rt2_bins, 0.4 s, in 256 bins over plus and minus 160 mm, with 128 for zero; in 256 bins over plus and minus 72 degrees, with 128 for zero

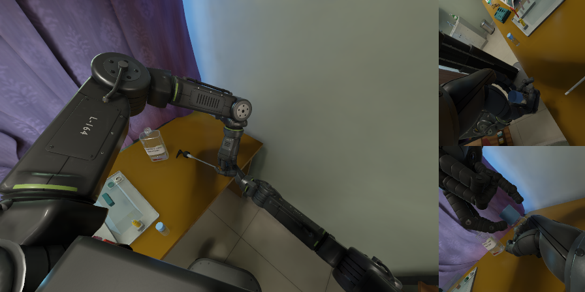R 456 117 870, -19 98 -8, 97 20 10, 0, tips 15 41 99, 17 32 58, 4 31 56, -8 30 53, -21 31 46. L 469 70 925, 17 -20 -97, 94 -27 22, 38, tips 13 -14 105, 20 -64 105, 5 -64 105, -8 -34 56, -18 -33 50. Base. Head 14 49. Camera 130 19 1398, 64 16 -75, 25 -97 0

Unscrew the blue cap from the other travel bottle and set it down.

0 128 128 128 128 128 128 153 128 103 128 128 128 128 128 128 128 128 127 128 131 128 127 128 128 128 128 128 128 135 128 128 128 128 128 128 128 128 128 128 128 128 128 128 128 128 128 128 128 128
